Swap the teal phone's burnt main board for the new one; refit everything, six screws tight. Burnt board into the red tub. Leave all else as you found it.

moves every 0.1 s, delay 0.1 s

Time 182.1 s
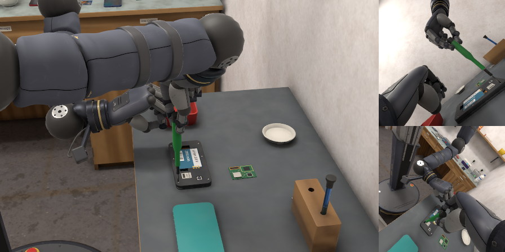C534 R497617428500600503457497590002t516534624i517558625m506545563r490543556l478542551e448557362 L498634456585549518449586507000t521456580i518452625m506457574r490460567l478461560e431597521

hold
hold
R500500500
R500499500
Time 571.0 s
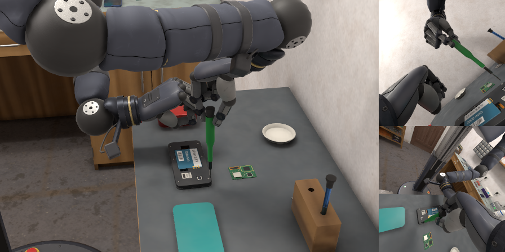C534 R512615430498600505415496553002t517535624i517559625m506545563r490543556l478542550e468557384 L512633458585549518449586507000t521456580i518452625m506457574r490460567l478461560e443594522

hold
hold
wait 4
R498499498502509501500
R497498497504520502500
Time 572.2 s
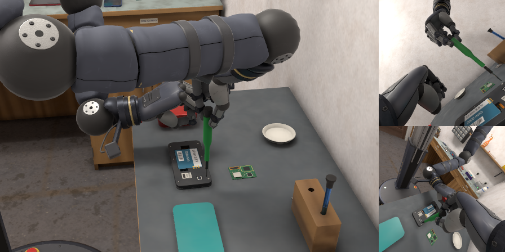C534 R511615429500600508452492588002t517535624i517559625m506545563r490543556l478542550e455561370 L512633458585549518449586507000t521456580i518452625m506457574r490460567l478461560e443594522

R499500500501545499500
R499500500500545500500e465499472
R499500500500544500500
R499500500500543500500
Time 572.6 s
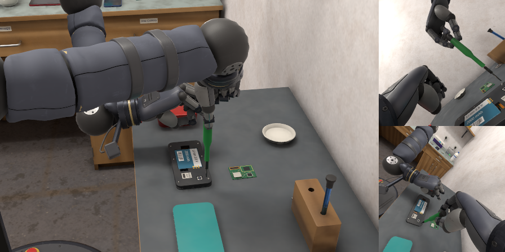C534 R512615428505600506517493598002t517535624i517559625m506545563r490543556l478542550e440562359 L512633458585549518449586507000t521456580i518452625m506457574r490460567l478461560e443594522

R498500501500544500500e470515495
R498500502500544499500e467532510
R499500502500545499500
R500500501500546500500
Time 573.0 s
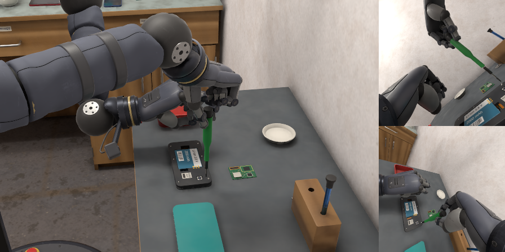C534 R511615429509600502572492569002t517535624i517559625m506545563r490543556l478542550e428571361 L512633458585549518449586507000t521456580i518452625m506457574r490460567l478461560e443594522

R500500500500546500500
R500500500500546500500
R500500500499546500500
R500501501499545500500
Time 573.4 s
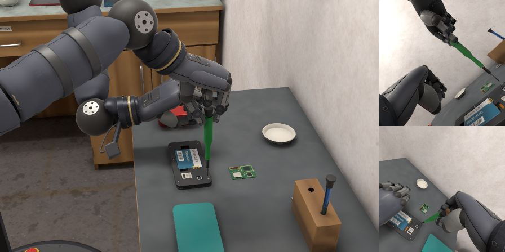C534 R511615428509600498598492517002t517535624i517559625m506545563r490543556l478542550e424582372 L512633458585549518449586507000t521456580i518452625m506457574r490460567l478461560e443594521

R499501502499538501500
R499501501499528501500
R500502500499515501500
R500503500499505501500
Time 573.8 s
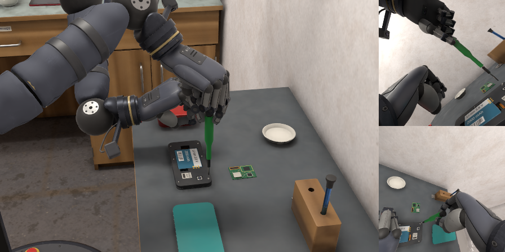C534 R511615429507600493592491461002t517535624i517559625m506545563r490543556l478542550e426593392 L512633458585549518449586507000t521456580i518452625m506457574r490460567l478461560e443594521

R499503499499501501500
hold
hold
hold
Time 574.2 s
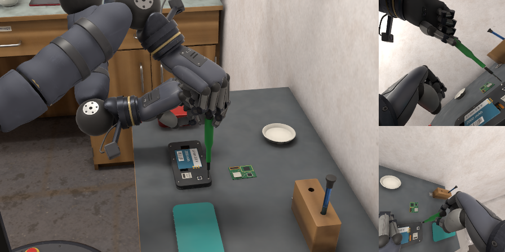C534 R511616428506600493591492459002t517535624i517559625m506545563r490543556l478542550e426593392 L512633458585549518449586507000t521456580i518452625m506457574r490460567l478461560e443594521

R500500501
hold
R500501501
R499502501t503520493
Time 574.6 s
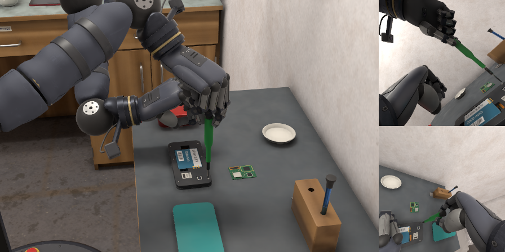C534 R511616428505600492591492459002t517535624i517559625m506545563r490543556l478542550e426593392 L512633458585549518449586507000t521456580i518452625m506457574r490460567l478461560e443594521

hold
hold
R500500501
hold
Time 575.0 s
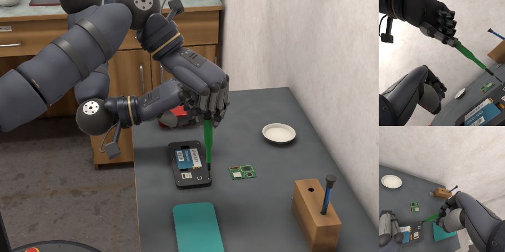C534 R511616429505600492591492459002t518534624i517559625m506545563r490543556l478542550e425593392 L512633458585549518449586507000t521456580i518452625m506457574r490460567l478461560e443594521

R500500500t502522492
hold
hold
hold
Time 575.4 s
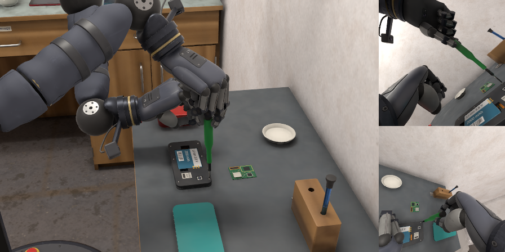C534 R511616429505600492591492459002t518534624i517559625m506545563r490543556l478542550e425593392 L512633458585549518449586507000t521456580i518452625m506457574r490460567l478461560e443594521

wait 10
R499499501
hold
hold
R500500501
hold
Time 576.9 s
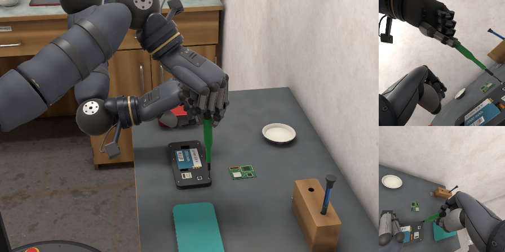C534 R510616429505600492591492459002t518534624i517559625m506545563r490543556l478542550e425593392 L512633458585549518449586507000t521456580i518452625m506457574r490460567l478461560e443594521

R500499501
hold
hold
hold
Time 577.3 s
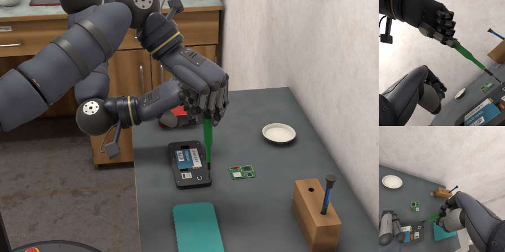C534 R510616429505600492591492459002t518534624i517559625m506545563r490543556l478542550e426593393 L512633458585549518449586507000t521456580i518452625m506457574r490460567l478461560e443594521

hold
R500501500
hold
hold
hold
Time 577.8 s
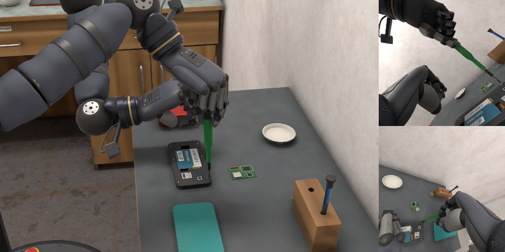C534 R510616429505600492591492459002t518534624i517559625m506545563r490543556l478542550e425593393 L512633458585549518449586507000t521456580i518452625m506457574r490460567l478461560e443594521

hold
hold
hold
hold
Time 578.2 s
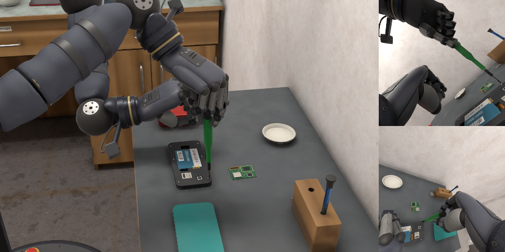C534 R510616429505600492591492459002t518534624i517559625m506545563r490543556l478542550e425593393 L512633458585549518449586507000t521456580i518452625m506457574r490460567l478461560e443594521

hold
hold
hold
hold
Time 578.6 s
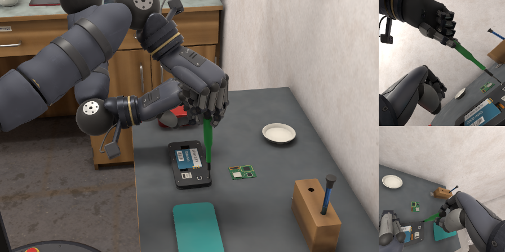C534 R510616429505600492591492459002t518534624i517559625m506545563r490543556l478542550e425593393 L512633458585549518449586507000t521456580i518452625m506457574r490460567l478461560e443594521

hold
hold
hold
hold
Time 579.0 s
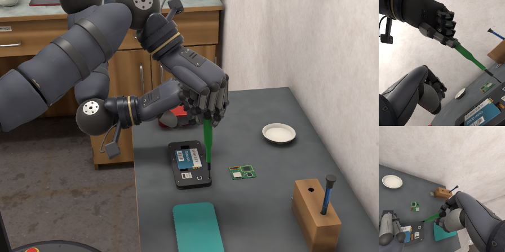C534 R510616429505600492591492459002t518534624i517559625m506545563r490543556l478542550e425593393 L512633458585549518449586507000t521456580i518452625m506457574r490460567l478461560e443594521

hold
hold
hold
hold
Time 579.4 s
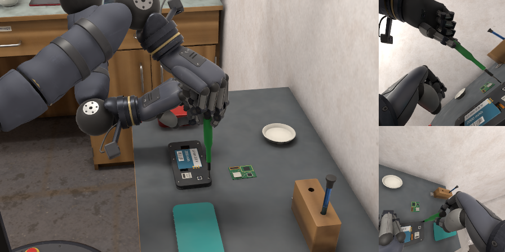C534 R510616429505600492591492459002t518534624i517559625m506545563r490543556l478542550e425593393 L512633458585549518449586507000t521456580i518452625m506457574r490460567l478461560e443594521

hold
hold
hold
hold
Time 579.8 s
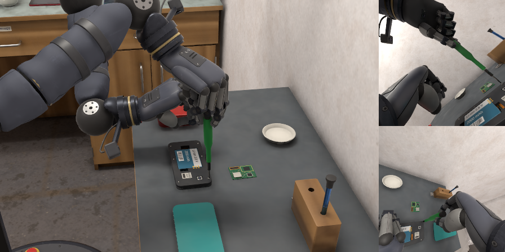C534 R510616429505600492591492459002t518534624i517559625m506545563r490543556l478542550e425593393 L512633458585549518449586507000t521456580i518452625m506457574r490460567l478461560e443594521

hold
hold
hold
Rt501522492
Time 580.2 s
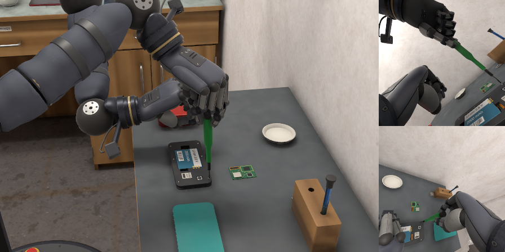C534 R510616429505600492591492459002t518534624i517559625m506545563r490543556l478542550e425593393 L512633458585549518449586507000t521456580i518452625m506457574r490460567l478461560e443594521

hold
hold
hold
hold
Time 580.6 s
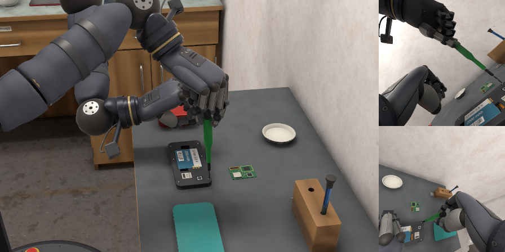C534 R510616429505600492591492459002t517535624i517559625m506545563r490543556l478542550e425593393 L512633458585549518449586507000t521456580i518452625m506457574r490460567l478461560e443594521

hold
hold
hold
R500499500
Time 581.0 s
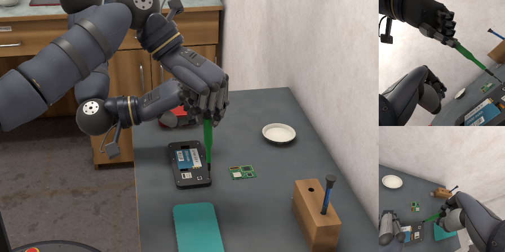C534 R510616429505600492591492459002t517535624i517559625m506545563r490543556l478542550e425593393 L512633458585549518449586507000t521456580i518452625m506457574r490460567l478461560e443594521

R500498499
R501498499
R501498500
hold
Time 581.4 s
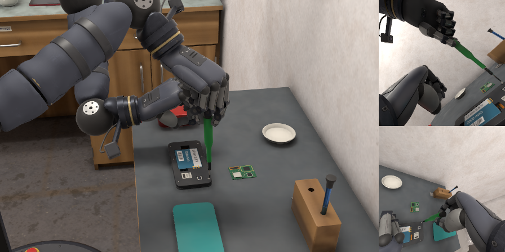C534 R511616429505600492591492459002t517535624i517559625m506545563r490543556l478542550e426593393 L512633458585549518449586507000t521456580i518452625m506457574r490460567l478461560e443594521

hold
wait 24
Rt503522491
hold
hold
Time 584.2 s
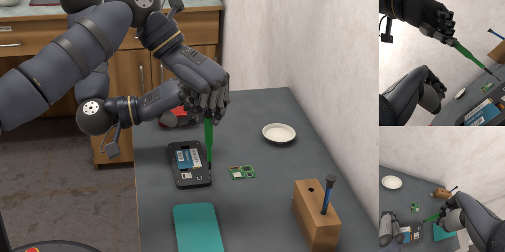C534 R511616429505600492591492459002t517535624i517559625m506545563r490543556l478542550e426593393 L512633458585549518449586507000t521456580i518452625m506457574r490460567l478461560e443594521

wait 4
R500500500
R501501500
hold
hold
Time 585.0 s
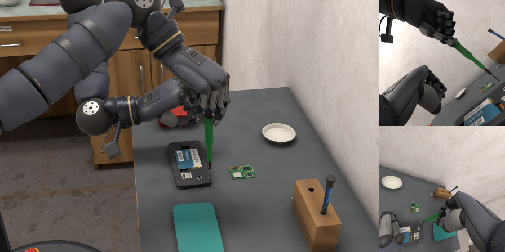C534 R511616429505600492591492459002t517535624i517559625m506545563r490543556l478542550e426593393 L512633458585549518449586507000t521456580i518452625m506457574r490460567l478461560e443594521

hold
R500500501
hold
R500501501
R500501500
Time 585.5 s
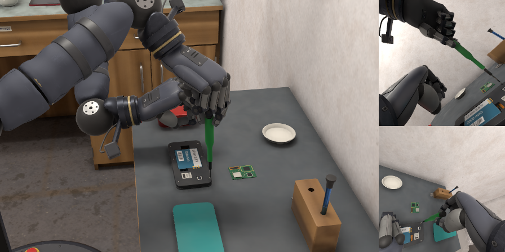C534 R511616429505600492591492459002t517535624i517559625m506545563r490543556l478542550e426593393 L512633458585549518449586507000t521456580i518452625m506457574r490460567l478461560e443594521

hold
hold
hold
R499500500
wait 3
R499500500
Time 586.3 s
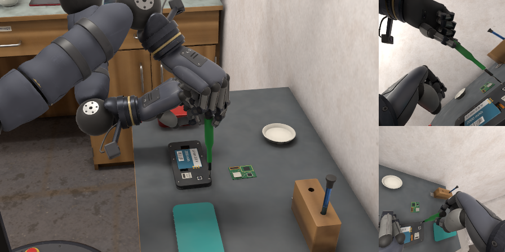C534 R511616429505600492591492459002t517535624i517559625m506545563r490543556l478542550e426593393 L512633458585549518449586507000t521456580i518452625m506457574r490460567l478461560e443594521

hold
R500500500
hold
hold
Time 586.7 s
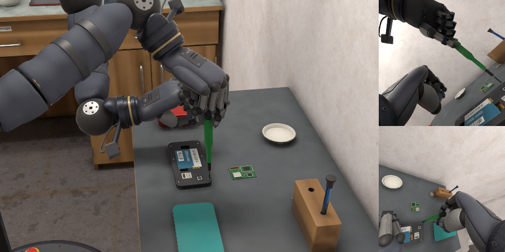C534 R511617429505600492591492459002t517535624i517559625m506545563r490543556l478542550e426593393 L512633458585549518449586507000t521456580i518452625m506457574r490460567l478461560e443594521

hold
hold
hold
R499500501
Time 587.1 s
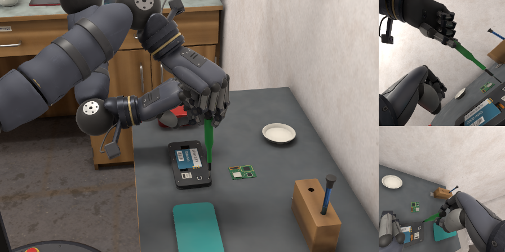C534 R511616429505600492591492459002t517535624i517559625m506545563r490543556l478542550e426593393 L512633458585549518449586507000t521456580i518452625m506457574r490460567l478461560e443594521

hold
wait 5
R499499501
hold
hold
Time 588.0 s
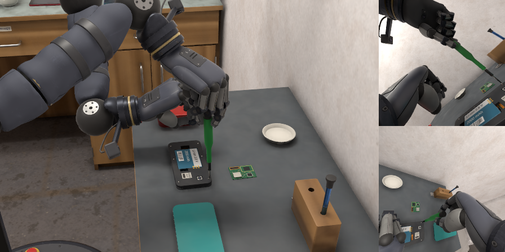C534 R510616430505600492591492459002t517535624i517559625m506545563r490543556l478542550e426593393 L512633458585549518449586507000t521456580i518452625m506457574r490460567l478461560e443594521

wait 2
R500499500
hold
R499499500
hold
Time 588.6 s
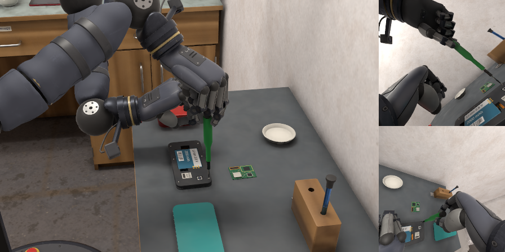C534 R510616430505600492591492459002t517535624i517559625m506545563r490543556l478542550e426593393 L512633458585549518449586507000t521456580i518452625m506457574r490460567l478461560e443594521

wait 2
R500499500
R501498500
R502498499
hold
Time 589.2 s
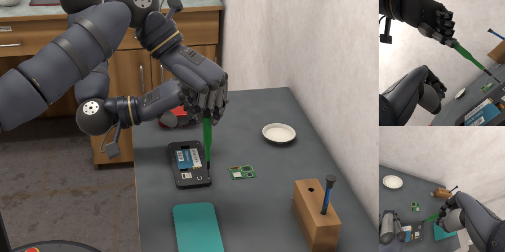C534 R510616430505600492591492459002t517535624i517559625m506545563r490543556l478542550e426593393 L512633458585549518449586507000t521456580i518452625m506457574r490460567l478461560e443594521

R501500499
R501501499
R501501499
hold
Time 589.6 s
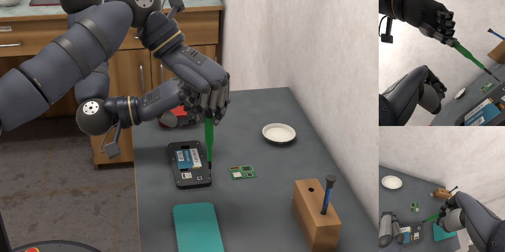C534 R511616429505600492591492459002t517535624i517559625m506545563r490543556l478542550e426593393 L512633458585549518449586507000t521456580i518452625m506457574r490460567l478461560e443594521

hold
R500501500
R499501501
R499501501
hold
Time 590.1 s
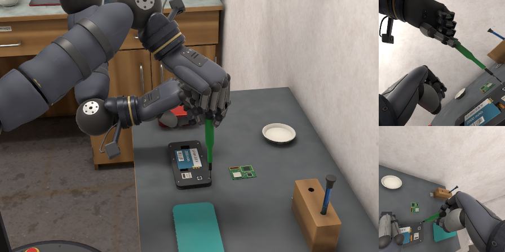C534 R511616429505600492591492459002t517535624i517559625m506545563r490543556l478542550e426593393 L512633458585549518449586507000t521456580i518452625m506457574r490460567l478461560e443594521

R499500500
hold
R500500500
hold
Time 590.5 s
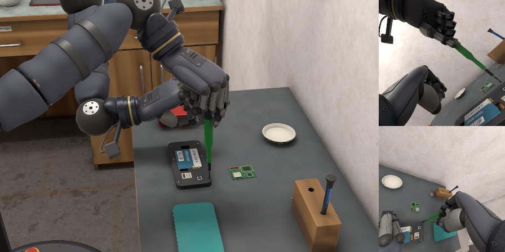C534 R511616429505600492591492459002t517535624i517559625m506545563r490543556l478542550e425593393 L512633458585549518449586507000t521456580i518452625m506457574r490460567l478461560e443594521

hold
hold
hold
R499499501
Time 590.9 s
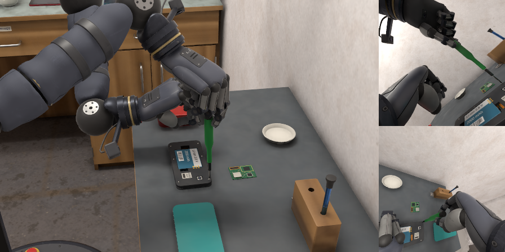C534 R511616429505600492591492459002t517535624i517559625m506545563r490543556l478542550e426593393 L512633458585549518449586507000t521456580i518452625m506457574r490460567l478461560e443594521

hold
hold
hold
hold
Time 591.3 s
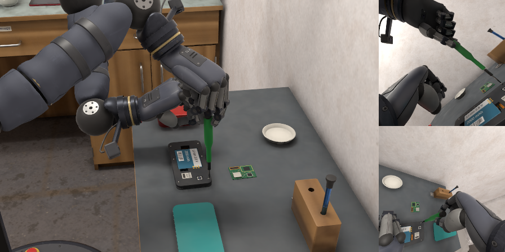C534 R511616429505600492591492459002t517535624i517559625m506545563r490543556l478542550e426593393 L512633458585549518449586507000t521456580i518452625m506457574r490460567l478461560e443594521

R500499500
R500498500
R500497501
hold
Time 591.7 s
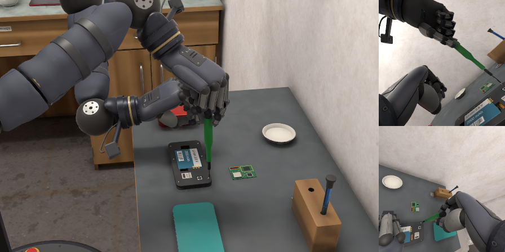C534 R511616429505600492591492459002t517535624i517559625m506545563r490543556l478542550e426593393 L512633458585549518449586507000t521456580i518452625m506457574r490460567l478461560e443594521

hold
R499500500
hold
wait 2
R502500499501492502500
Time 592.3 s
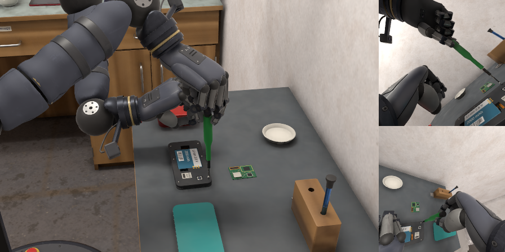C534 R510615430505600492591492459002t517535624i517559625m506545563r490543556l478542550e426593393 L512633458585549518449586507000t521456580i518452625m506457574r490460567l478461560e443594521

R504500498502482504500
R504499498501471503500
R502500498500463501500
R500500499501460500500e499475454
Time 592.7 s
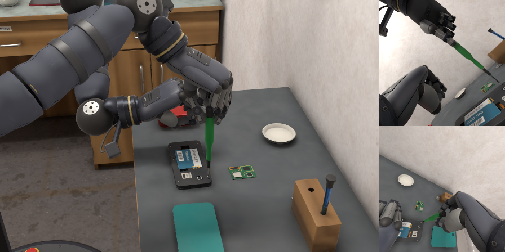C534 R512616429503600495600496498002t517535624i517559625m506545563r490543556l478542550e425588381 L512633458585549518449586507000t521456580i518452625m506457574r490460567l478461560e443594521

R499499500501459500500
R500499500501459500500
R501499500501460500500
R501499500501467499500
